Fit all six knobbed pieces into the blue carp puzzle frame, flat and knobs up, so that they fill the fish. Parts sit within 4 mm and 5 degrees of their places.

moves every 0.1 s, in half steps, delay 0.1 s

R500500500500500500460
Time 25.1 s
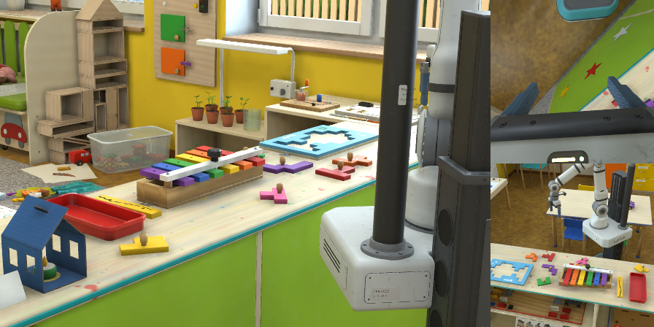C515 R614586702501600501401501487110e594485622

R488502498500500500460
R470508494499500502460
R439516486499498502460
R408524480500496500460
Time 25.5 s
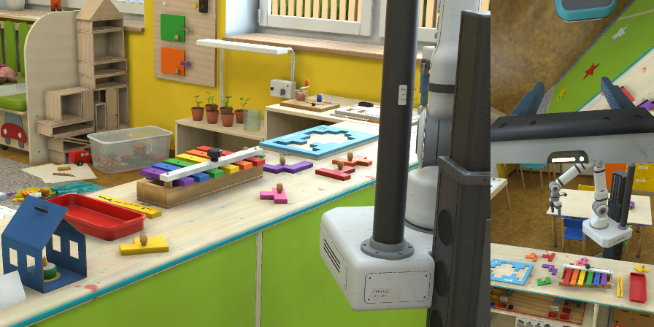C515 R610587701500600500401500487085e593485621

R384528475498494499460
R375530469500494500465
R372530466500494500500
R371528462499494502500
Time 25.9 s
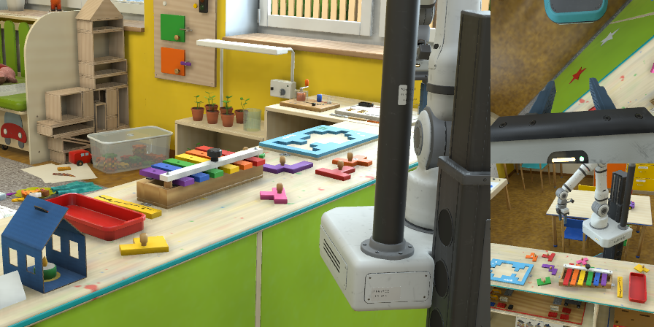C515 R587593696501600500401501483049e591485618

R373528458499494502500
R375528457499494502500
R375526452499492502500
R376524449499492502500
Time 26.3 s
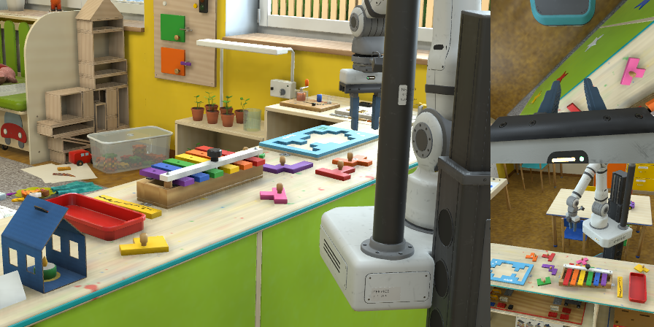C515 R561599688501600500402501479037e589485618

R376524447499492502500
R378522443499492502500
R379520439499492502500
R380518435499492502500
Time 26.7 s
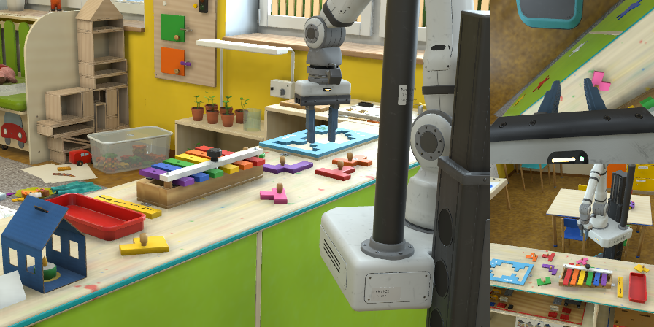C515 R537604677501600500404501473037e583485622

R383518434499492502500
R383516432499492502500
R385514428499492502500
R386512423499492502500
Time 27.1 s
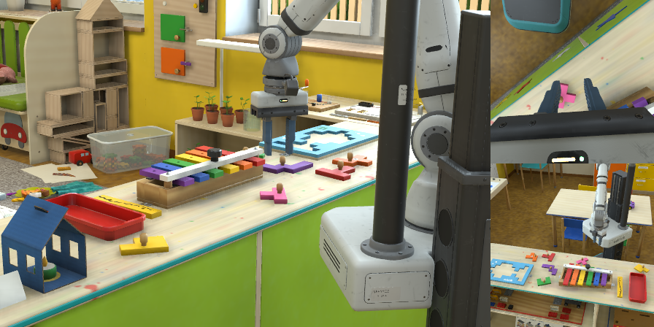C515 R513607663501600500405501468037e573487625

R389512421499492502500
R390510418499492502500
R393510414499494502500
R394508413497494501500
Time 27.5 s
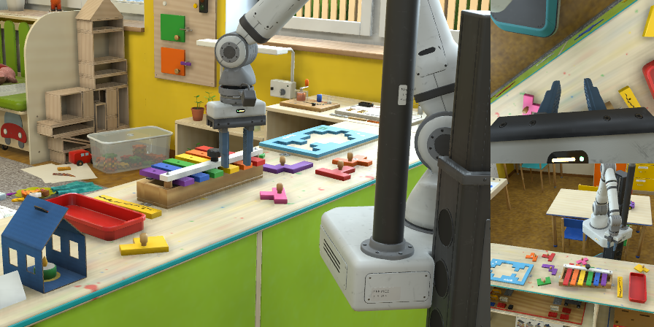C515 R491609647500600501407501463037e559491624

R397506409498492499500
R398504407500492500500
R401504404499494502500
R403504403499494502500
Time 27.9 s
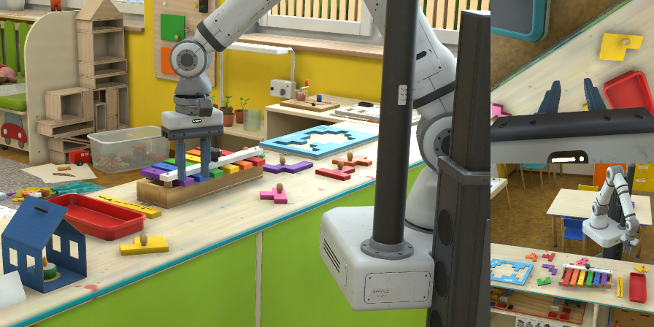C515 R468611626501600501409501458037e542498617

R412518408
R424538416499496502500
R448548441497496501500
R472544470
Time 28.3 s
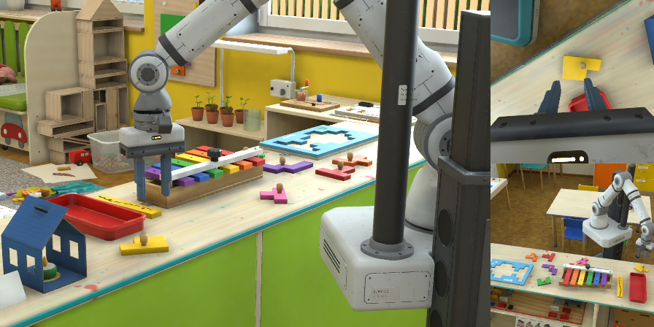C515 R454616610500600501411501455037e532504612

R490530491
hold
hold
hold
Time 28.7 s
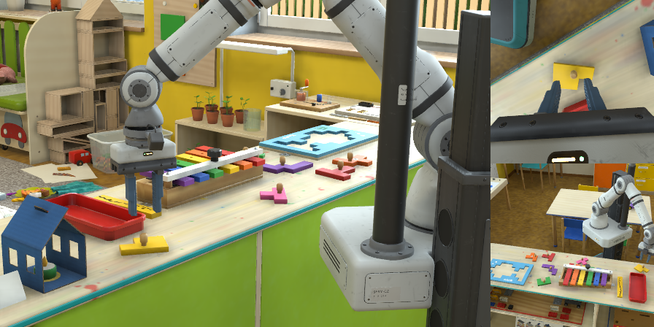C515 R452621608500600500411500455037e527508610

R499502502500500500494
R497516503
R494532504
R494556504
R495568503
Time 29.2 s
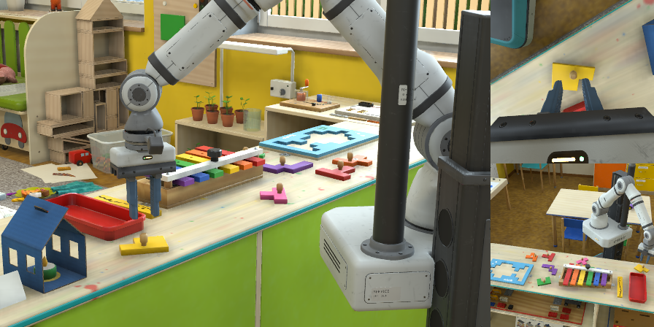C515 R451624608500600500411500455031e525510610

R500560500
R500538500500500500470
R500516500
hold
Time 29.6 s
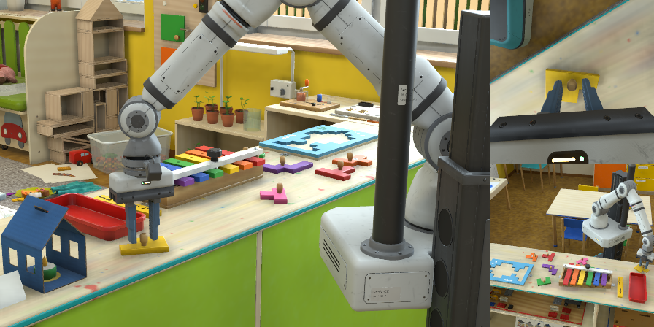C515 R451636608500600500411500455031e519515610

hold
hold
hold
R500498500
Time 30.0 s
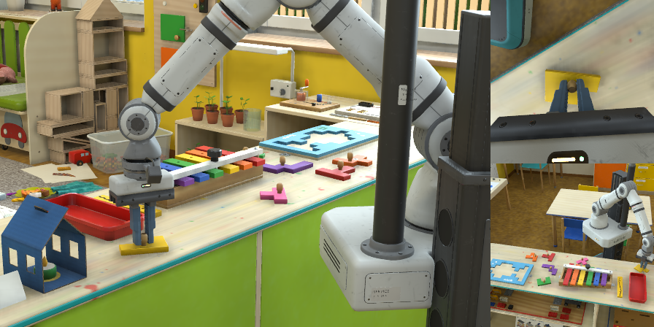C515 R450636608500600500411500455013e519515610

R500486500
R500466500
R502434501
R504408506
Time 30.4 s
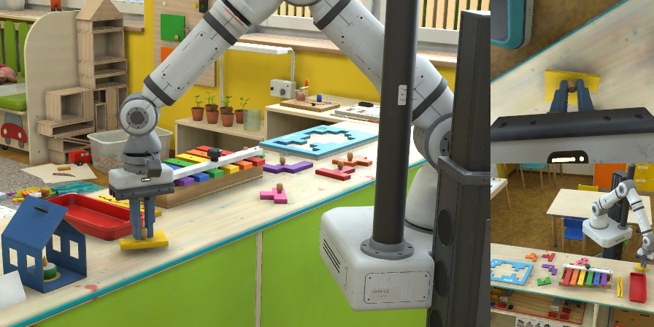C515 R451632608500600500411500455013e520514610

R514394515
R525394527
R540404545
R553420562
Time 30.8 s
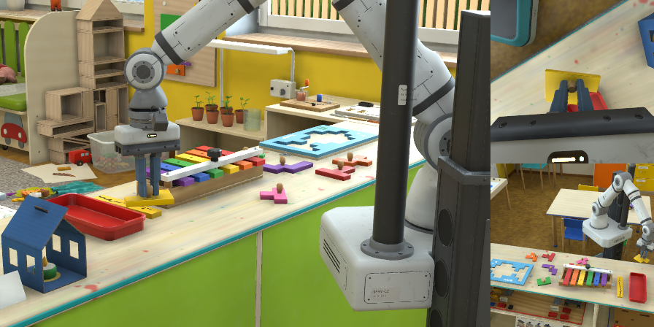C515 R455609614500600500411500455013e535502613

R560444568
R558464566
R544482550
R527490532
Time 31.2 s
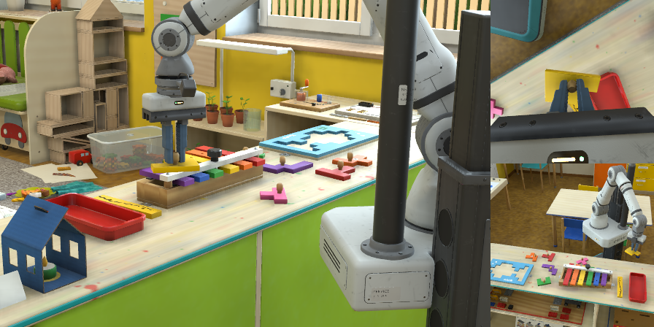C515 R466600625500600500411500455013e544496616

R512496514
hold
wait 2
B500500497
B502500487
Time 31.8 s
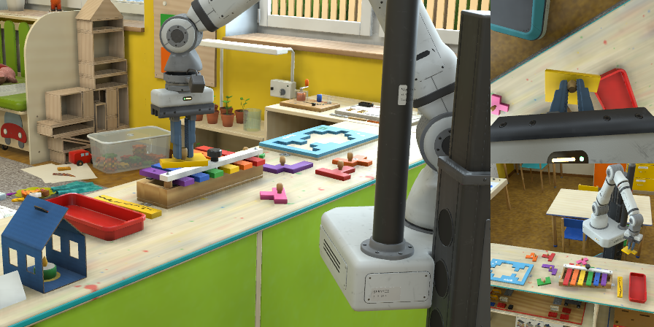C515 R468600628500600500411500455013e547495618

B504500471
R501500504 B505500452
B506500434
B507500419
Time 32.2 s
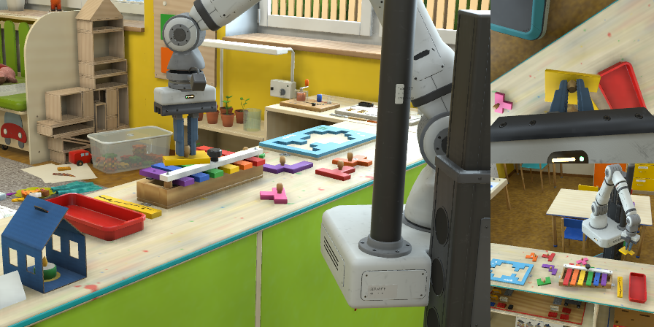C515 R470600635500600500409500458013e548495621

R501500503 B508500406
R501500503 B508501396
B508500389
R503500503 B507501389
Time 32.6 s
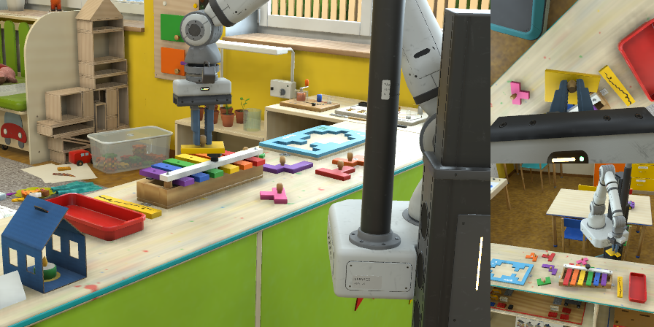C515 R478600659500600500403500474013e553495632

R500500500 B506501392
B507498405
B507498418
R498500499 B504499432
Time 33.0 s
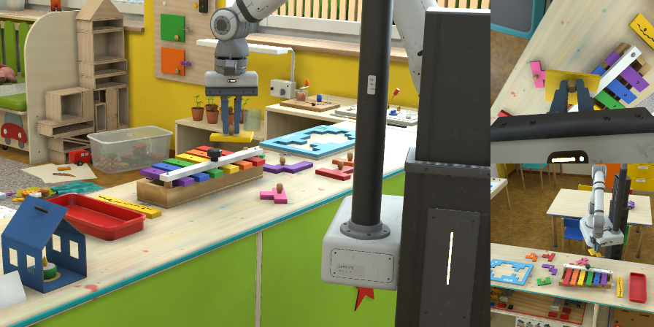C515 R493600685500600500400500495013e561495643

R495502496 B504498453
R501498498 B504497470
R497500497 B510497481
B519497488
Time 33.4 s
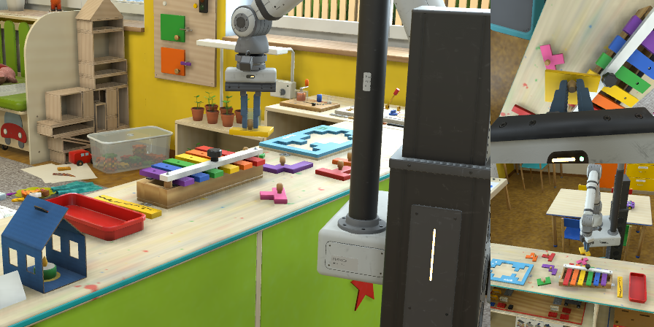C515 R502600696500600500400500505013e565495647

R501500503 B530498493
B538499498
B546499500
B551500501
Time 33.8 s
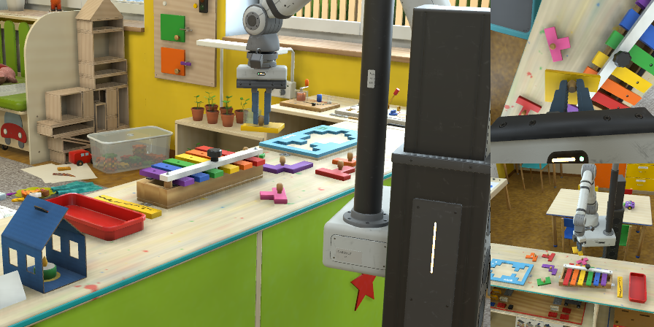C515 R509600708500600500400500508013e571495657

B554500501
R500500500 B554500500
B552500499
B548500498
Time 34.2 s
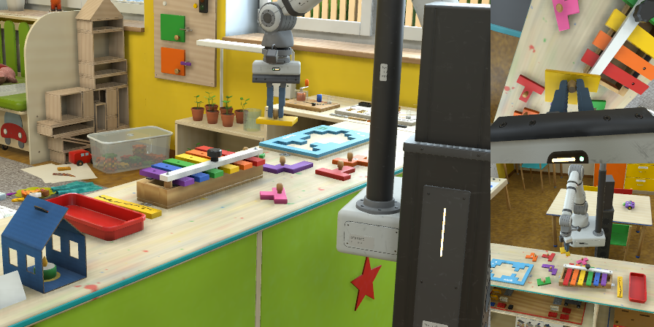C515 R519600730500600500400500509013e582495681

B542500497
B534500497
B524500498
B513500499
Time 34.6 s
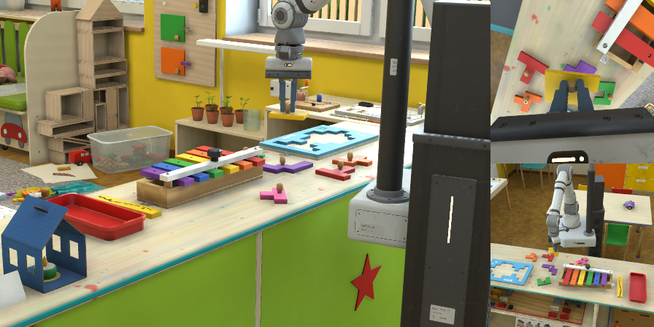C515 R526600744500600499400500509013e587495693

hold
hold
hold
hold
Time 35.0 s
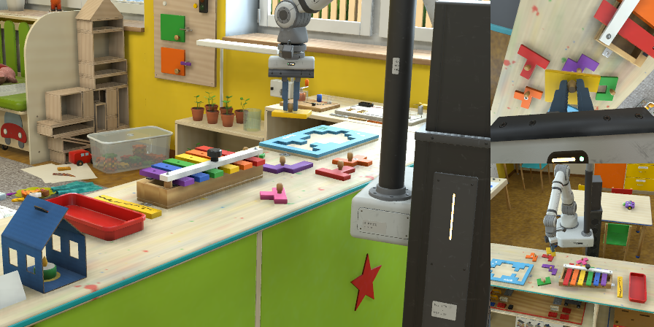C515 R527600747500600500400500509013e589495696

R505506516500490500500 B500500500
R513514538500478500500
R524526573499454502500
R535534600499432502500
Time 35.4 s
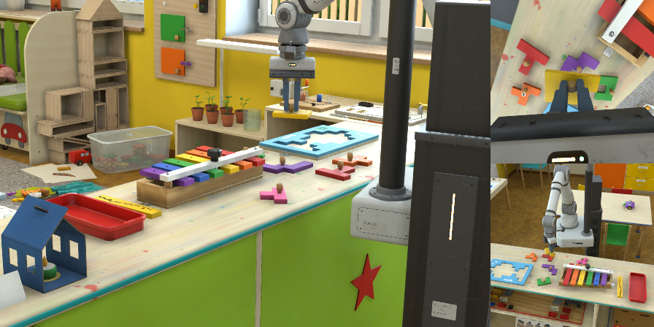C515 R528601750500600500400500502013e588496698

R540538616502412501500
R542536621502402501500
R541532619502394501500
R539528618500392500500
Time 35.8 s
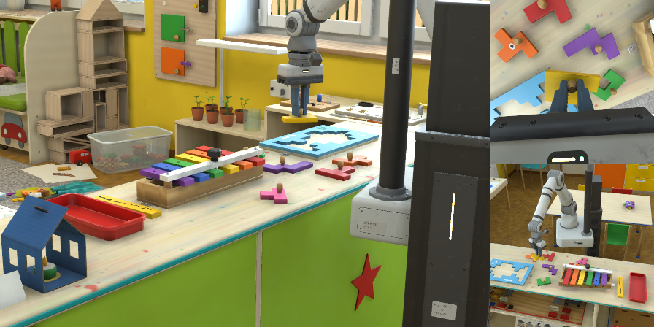C515 R536608772500600500415500448013e586502711

R538524616502392501500
R538518614502392501500
R539514612501390503500
R538514614502390501500
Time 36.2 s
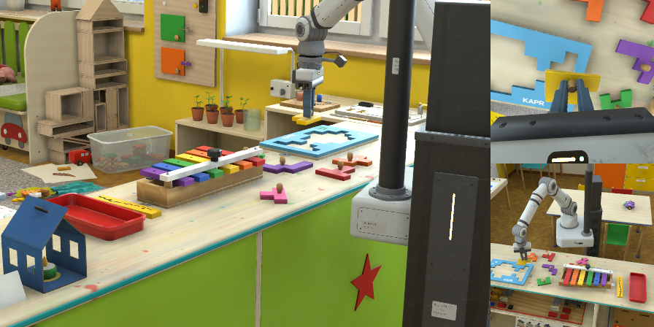C515 R544613796500600500473500404013e587512726

R539512618502392501500
R540508623502392501500
R541510625501398503500
R540520621501406503500
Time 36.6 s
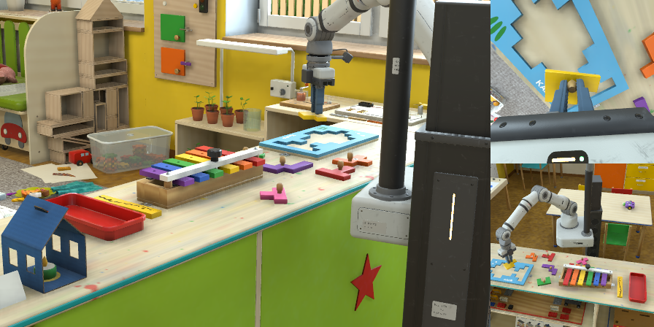C515 R553615823500600500555500417013e589531745

R531540590502424501500
R519558557502446501500
R507550523502470501500
R502532507
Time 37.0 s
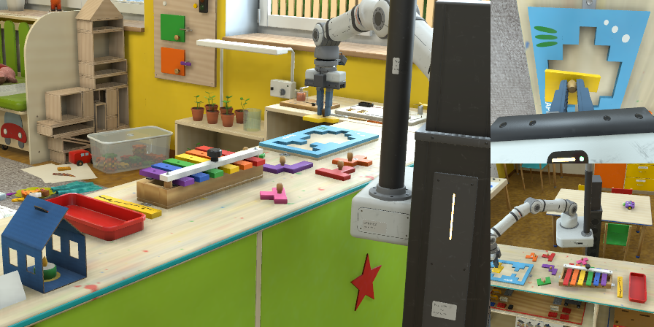C515 R559624839500600500587500451013e590547755

R498512499
R498504499
hold
hold
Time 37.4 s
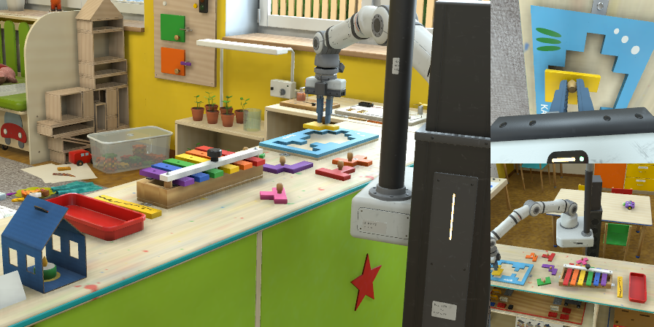C515 R559627840500600500588500453013e590548755

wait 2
R500504500
R500508500
R500516500501498498500
R500522500
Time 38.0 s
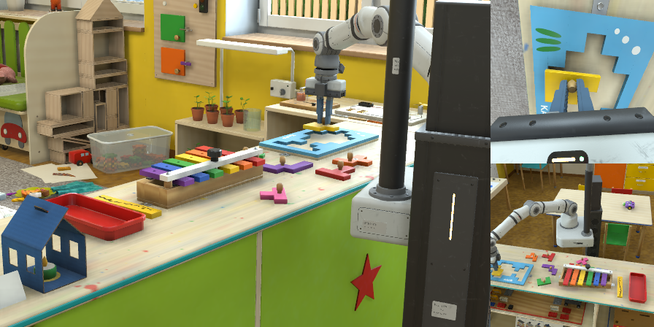C515 R559628840500600500588500453013e590548755

R499522497500500500500
R501518498
R500512500
R500512500
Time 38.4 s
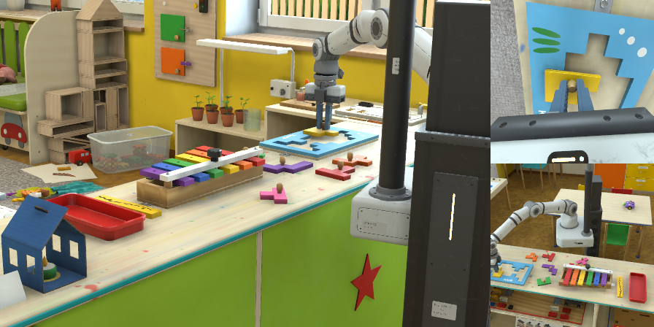C515 R558632840500600500589500454013e590550755

hold
hold
hold
R500500500500500500512
hold
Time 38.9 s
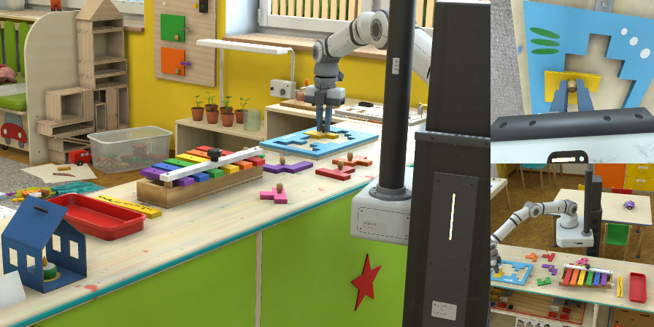C515 R558634840500600500589500453013e590551756

hold
hold
R500496500500500500511
R500480500
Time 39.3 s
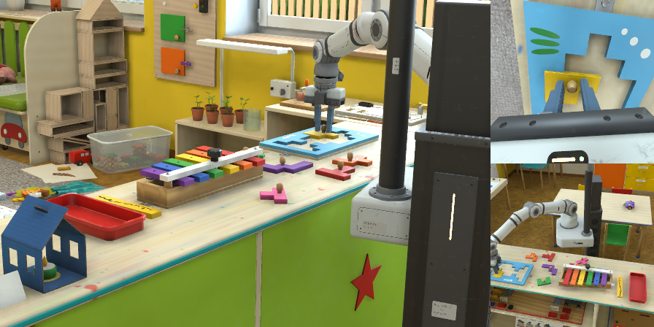C515 R558634840500600500589500453025e590551756

R499460496
R495432477500496500500
R487418451500492500500
R476432419500488500500
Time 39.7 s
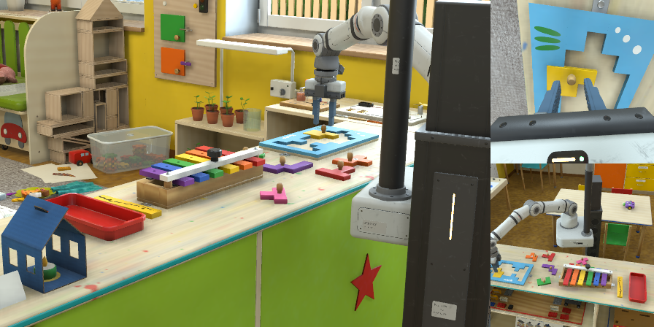C515 R558624837500600500589500455036e590541751

R469464389498486499500
R464488372498484499500
R465494370500482500500
R467498371500480500500
